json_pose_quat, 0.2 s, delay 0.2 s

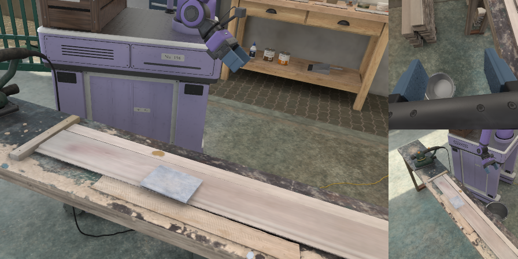R 369 -578 993, 75 -36 -56, -35 -93 13, 81. Camera 227 -1479 1285, 3 86 -50, 100 2 9
{"arm": {"position": [0.369, -0.578, 0.993], "rotation": [0.140, 0.873, -0.130, 0.449], "gripper": 0.081}}

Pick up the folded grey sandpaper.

{"arm": {"position": [0.341, -0.634, 0.976], "rotation": [0.188, 0.844, -0.269, 0.425], "gripper": 0.078}}
